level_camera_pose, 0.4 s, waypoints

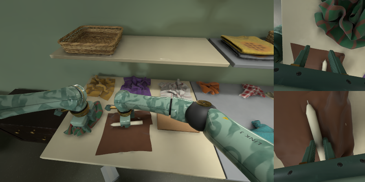R -58 565 292, 0 100 0, -7 0 100, 22. L -225 492 248, 1 100 0, 9 0 100, 50. Base. Head 6 46. Camera 1406, 0 72 70, 100 0 0
R486641323500600500493500600022 L444623312501600500509500600050 B500500500 E500500

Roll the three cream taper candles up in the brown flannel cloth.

R486643323500600500493500600032 L444623312501600500508500600050
